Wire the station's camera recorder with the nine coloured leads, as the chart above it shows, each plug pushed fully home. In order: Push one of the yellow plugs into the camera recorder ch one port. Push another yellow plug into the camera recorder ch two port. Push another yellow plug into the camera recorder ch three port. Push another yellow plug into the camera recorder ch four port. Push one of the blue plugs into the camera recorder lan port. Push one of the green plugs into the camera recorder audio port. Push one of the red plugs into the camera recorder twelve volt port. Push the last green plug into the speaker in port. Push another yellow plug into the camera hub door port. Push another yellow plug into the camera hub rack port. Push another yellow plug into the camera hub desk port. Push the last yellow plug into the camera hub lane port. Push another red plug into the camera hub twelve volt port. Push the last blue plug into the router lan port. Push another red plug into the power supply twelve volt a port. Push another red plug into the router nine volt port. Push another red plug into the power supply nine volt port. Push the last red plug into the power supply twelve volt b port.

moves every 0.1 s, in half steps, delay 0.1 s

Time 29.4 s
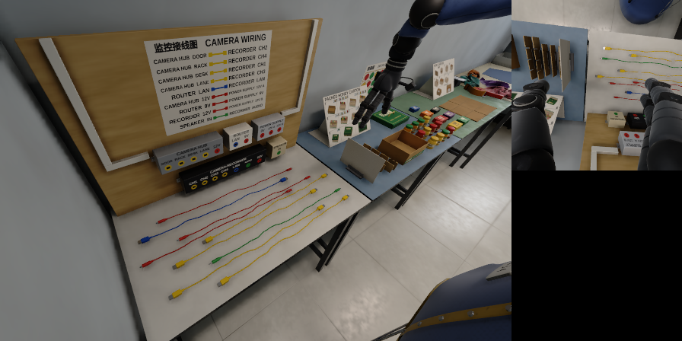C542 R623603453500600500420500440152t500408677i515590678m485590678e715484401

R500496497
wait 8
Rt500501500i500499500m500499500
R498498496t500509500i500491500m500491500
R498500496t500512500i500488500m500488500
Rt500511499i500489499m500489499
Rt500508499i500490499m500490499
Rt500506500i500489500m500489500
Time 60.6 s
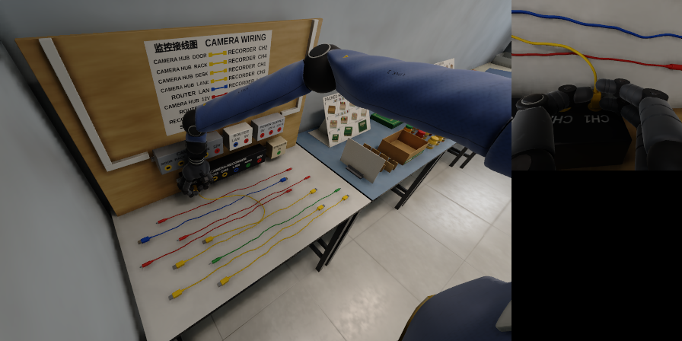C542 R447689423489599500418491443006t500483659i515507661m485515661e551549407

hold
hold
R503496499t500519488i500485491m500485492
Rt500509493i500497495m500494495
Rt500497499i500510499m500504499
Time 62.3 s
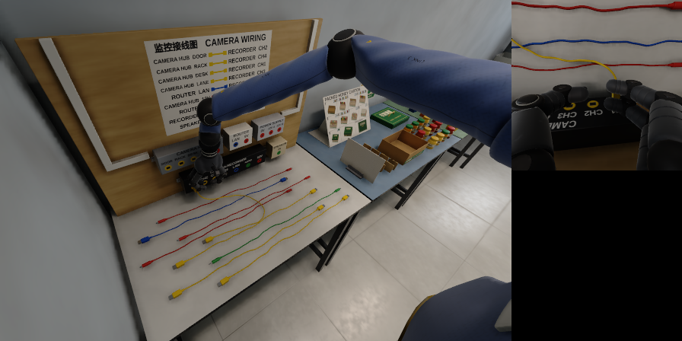C542 R464678423489599503411492456024t500476659i515523660m485522660e566541415

R632496507501542498500e612500529
R629498508501542498500
R630498511500542496500
R630498511500544496500e600506513
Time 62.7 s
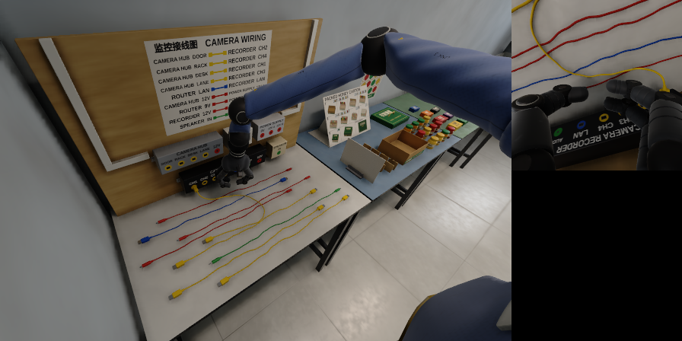C542 R491678426492599508401493485024t500476659i515523660m485522660e590540422

R629500513500544496500e600504508
R631500514502542496500e602500504
R628500515502542496500
R628500515500542496500
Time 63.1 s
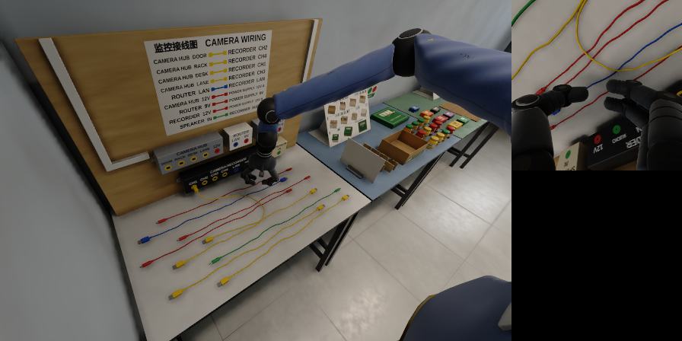C542 R516678429496599510401495513024t500476659i515523660m485522660e613540424

R627500517500544496500e595504492
R630502516500544496500e596500488
R627502517500542496500e594500485
R629504517500542496500
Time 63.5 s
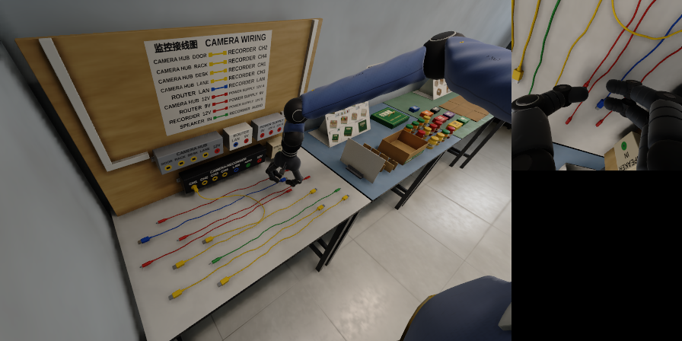C542 R546679433502599511412497547024t500476659i515523660m485522660e635540422

R626506518500542496500
R620512518498540495500
R608516516500536496500e568504479
R579526511500526496500
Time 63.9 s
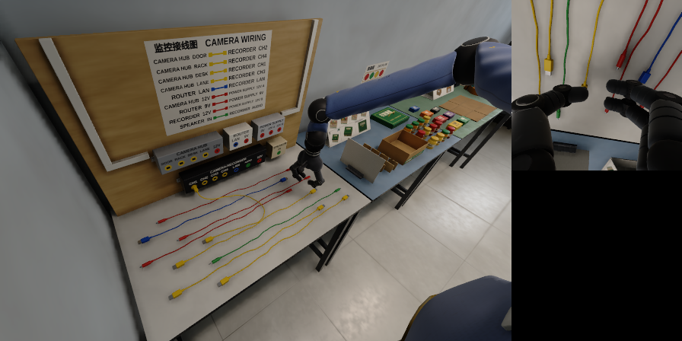C542 R570681437507599509427499569024t500476659i515523660m485522660e656541417

R548528505501516498500
R521518501501508498500
R507504499
R499496497500500500500
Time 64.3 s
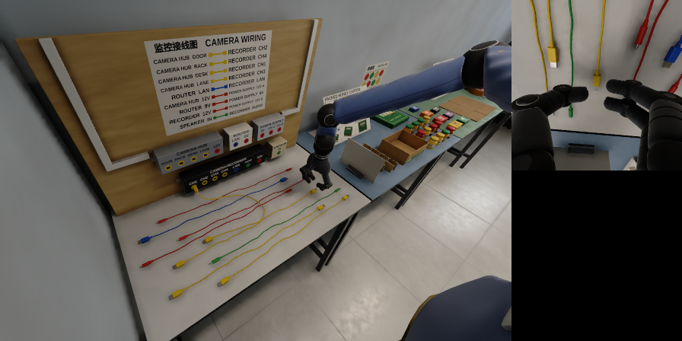C542 R582687439510599508438500578024t500476659i515523660m485522660e662542415

hold
R499500497
R499522497500502500500
R500544496500504500500
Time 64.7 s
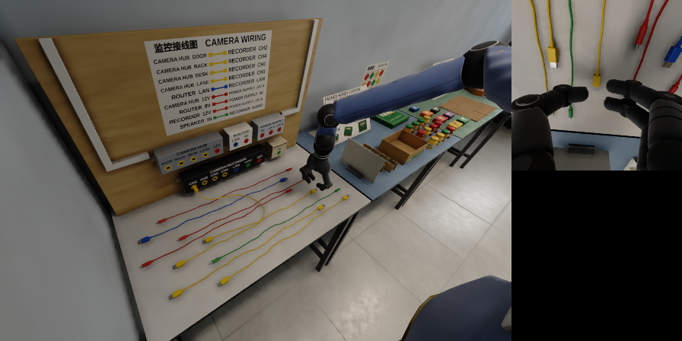C542 R582687439510599507438500578024t500476659i515523660m485522660e662542415

R500556496500506500500
R499556497e475526506
R499544497502502501500e478522505
R502528496e490514502
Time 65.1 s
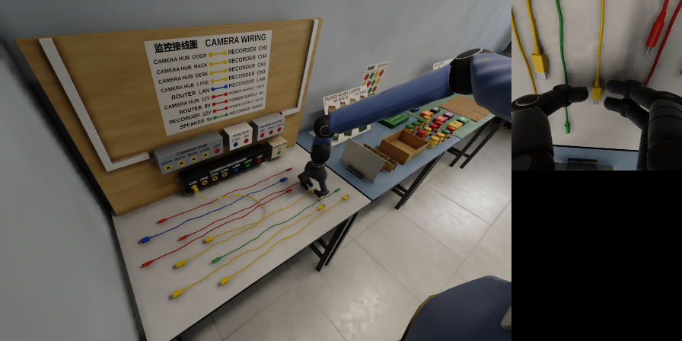C542 R582699439510599507440501580024t500476659i515523660m485522660e658547416

R502514496
hold
R499496497
hold
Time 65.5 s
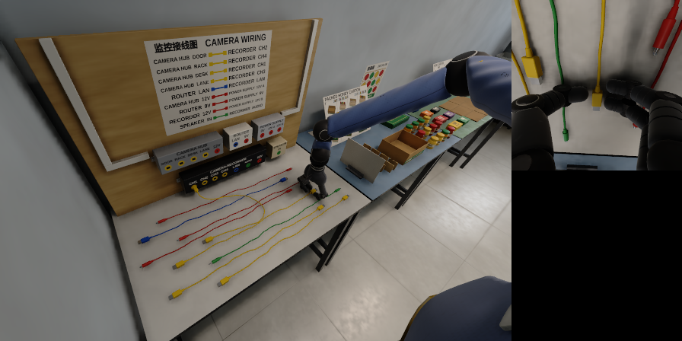C542 R582703439510599507440500580024t500476659i515523660m485522660e656549417

hold
hold
hold
R499494497
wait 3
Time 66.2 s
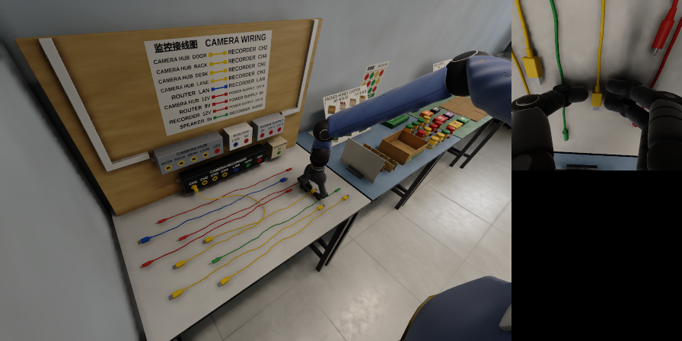C542 R582702439510599507440500580024t500476659i515523660m485522660e656549417

R501500498t500505500i500495500m500495500
R501502498
Ri500495500m500495500
Rt500503500i500495500m500495500
